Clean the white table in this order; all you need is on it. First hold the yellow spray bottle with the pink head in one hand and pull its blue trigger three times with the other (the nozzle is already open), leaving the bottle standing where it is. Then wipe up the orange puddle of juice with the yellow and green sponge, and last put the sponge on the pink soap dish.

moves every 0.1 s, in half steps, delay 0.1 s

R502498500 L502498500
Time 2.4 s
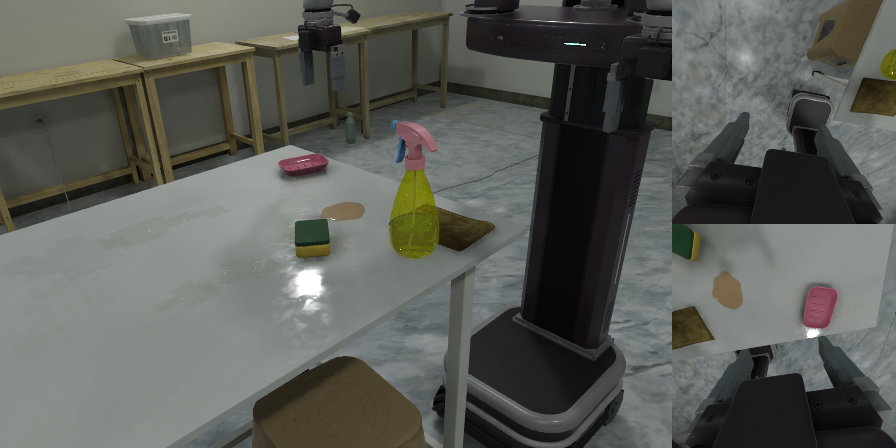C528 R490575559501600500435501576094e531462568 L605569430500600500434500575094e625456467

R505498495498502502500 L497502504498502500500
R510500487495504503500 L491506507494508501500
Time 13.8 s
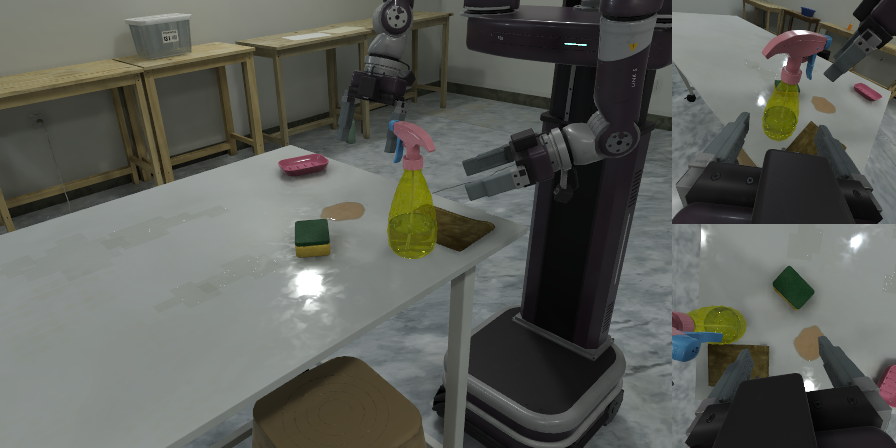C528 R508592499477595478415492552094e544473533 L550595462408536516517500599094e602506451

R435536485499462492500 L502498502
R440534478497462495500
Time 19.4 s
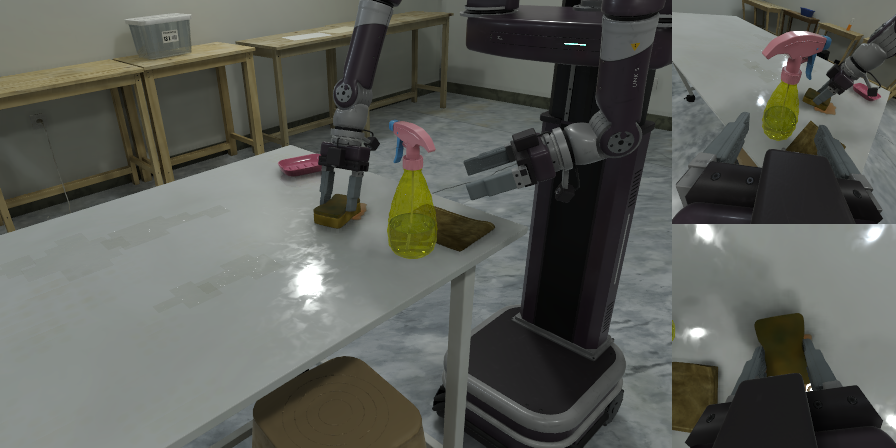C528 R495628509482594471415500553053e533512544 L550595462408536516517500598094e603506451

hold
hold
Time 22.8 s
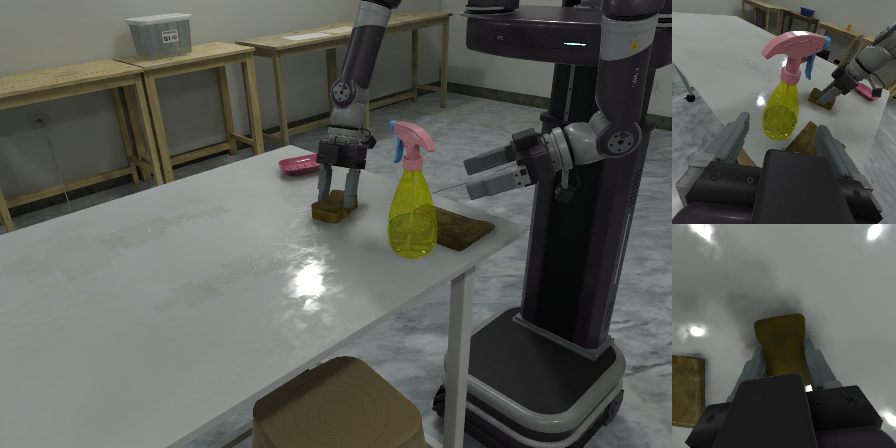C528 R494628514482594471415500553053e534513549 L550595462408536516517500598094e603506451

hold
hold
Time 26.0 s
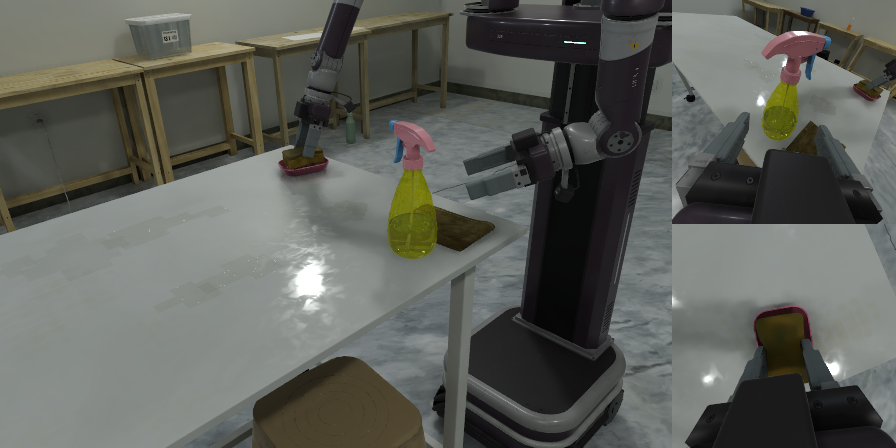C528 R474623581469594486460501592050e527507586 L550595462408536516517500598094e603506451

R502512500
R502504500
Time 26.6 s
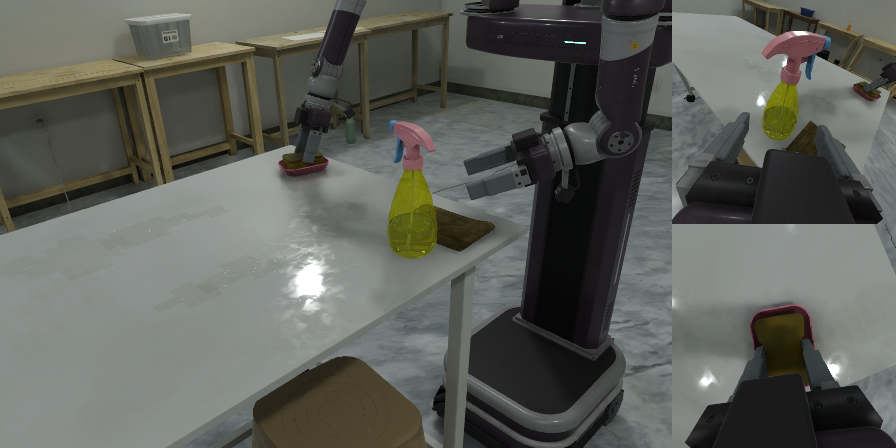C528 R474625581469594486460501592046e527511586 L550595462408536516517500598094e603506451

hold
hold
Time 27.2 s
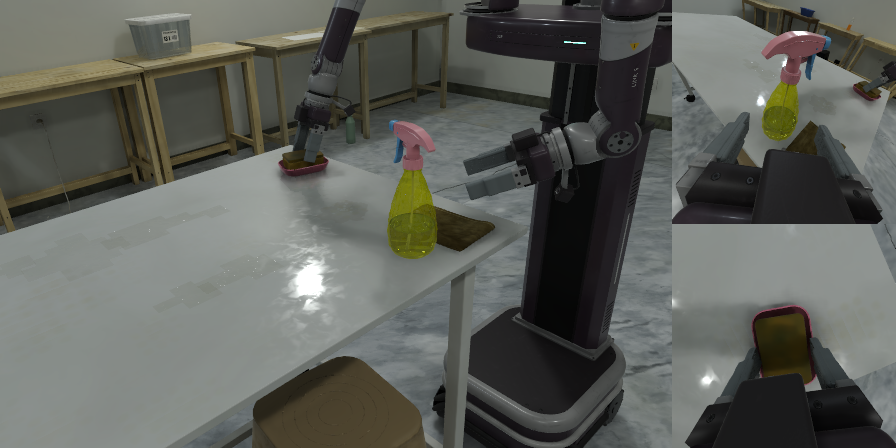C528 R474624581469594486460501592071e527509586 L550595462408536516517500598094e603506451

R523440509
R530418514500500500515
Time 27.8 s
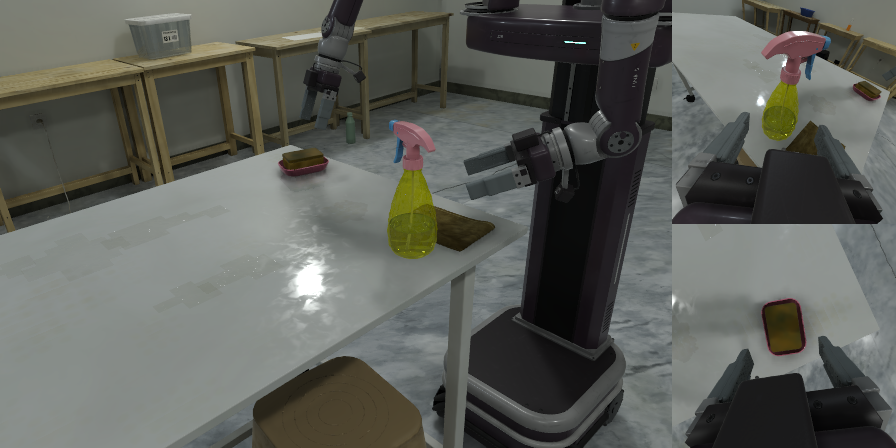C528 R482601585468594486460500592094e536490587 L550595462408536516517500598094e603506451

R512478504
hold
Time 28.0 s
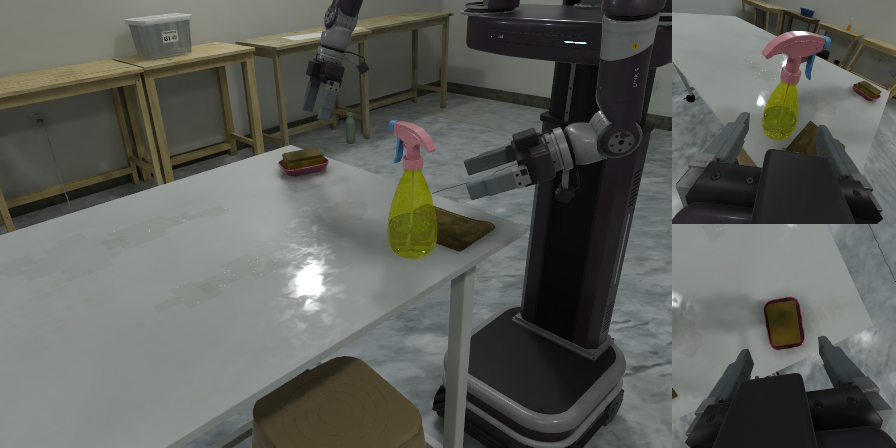C528 R483597585468594486460500592094e538485588 L550595462408536516517500598094e603506451

R504498501500500498500
hold
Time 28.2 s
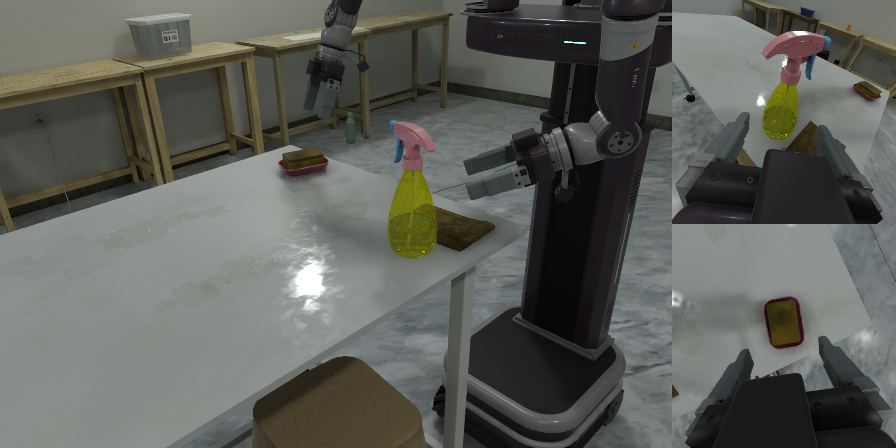C528 R484597585468594486460500592094e538484588 L550595462408536516517500598094e603506451

R502498500
hold
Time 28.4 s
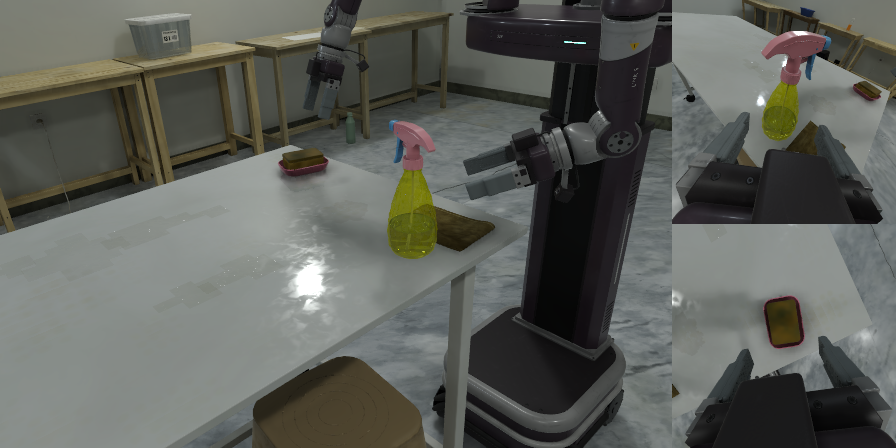C528 R484597585469594486460500592094e538484588 L550595462408536516517500598094e603506451

hold
hold
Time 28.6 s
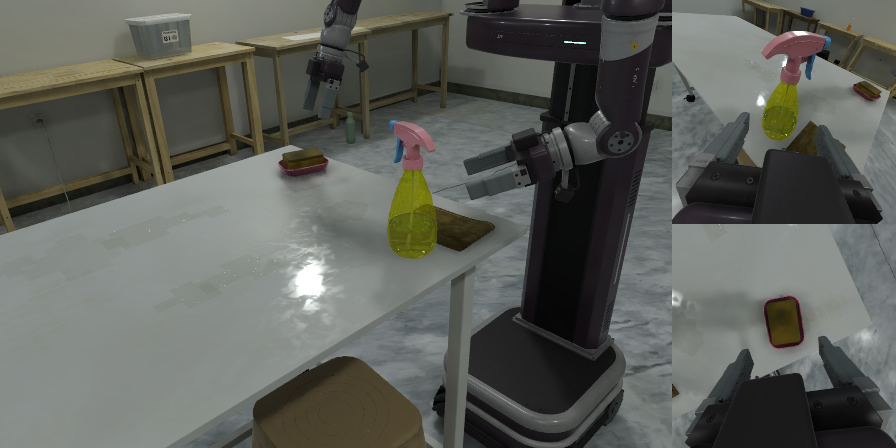C528 R484597585469594486460500592094e538484588 L550595462408536516517500598094e603506451

hold
hold
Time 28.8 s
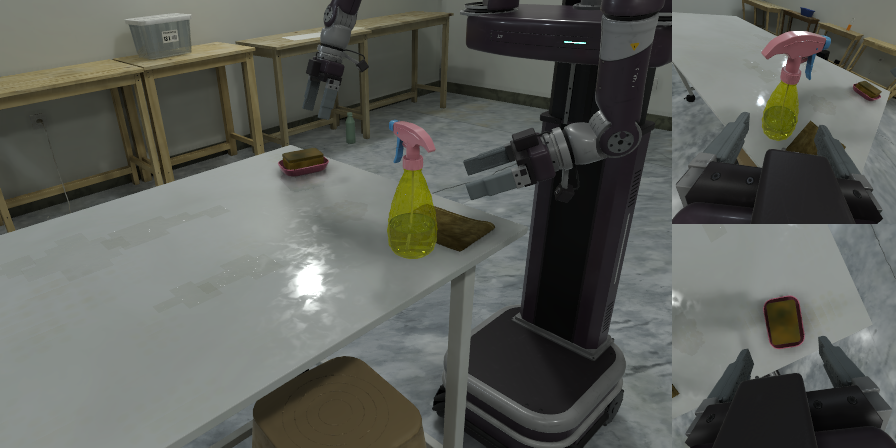C528 R484597585469594486460500592094e538484588 L550595462408536516517500598094e603506451

hold
hold
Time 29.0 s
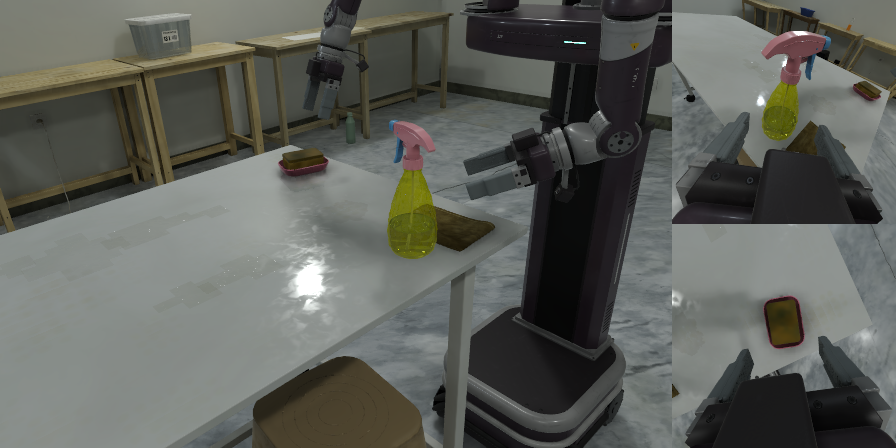C528 R484597585469594486460500592094e538484588 L550595462408536516517500598094e603506451

hold
hold
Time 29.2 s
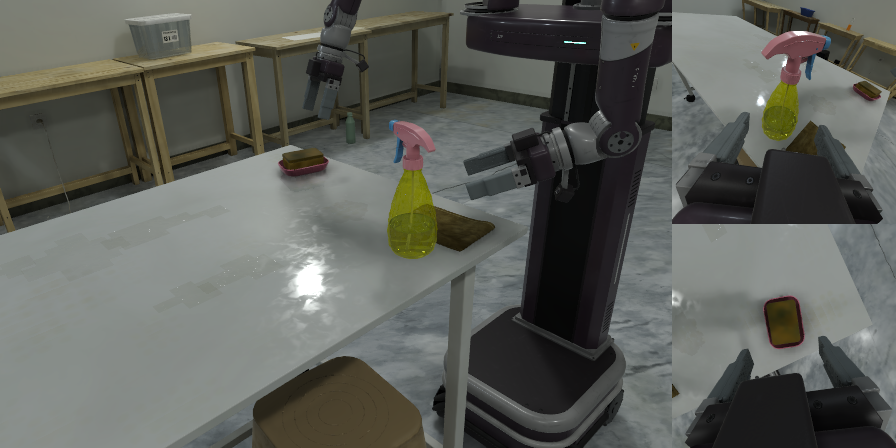C528 R484597585469594486460500592094e538484588 L550595462408536516517500598094e603506451

hold
hold
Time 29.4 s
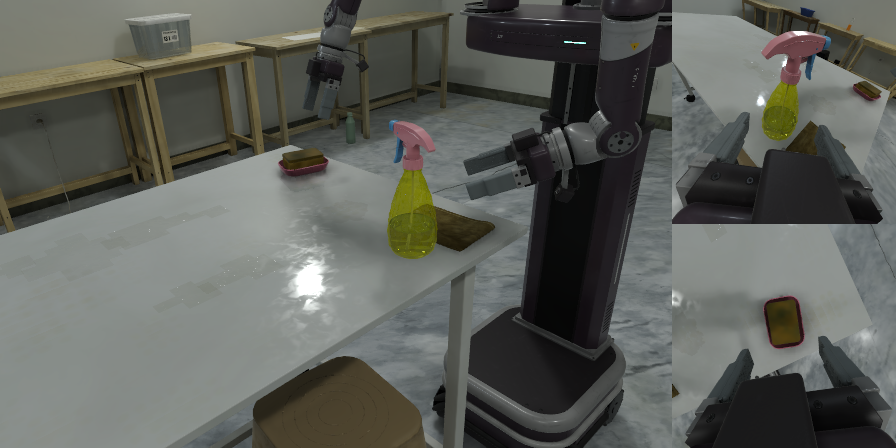C528 R484597585469594486460500592094e538484588 L550595462408536516517500598094e603506451

hold
hold
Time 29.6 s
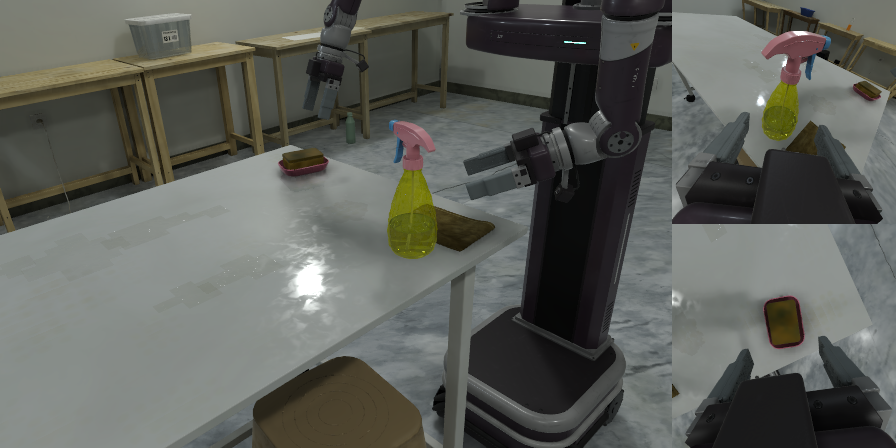C528 R484597585469594486460500592094e538484588 L550595462408536516517500598094e603506451

done
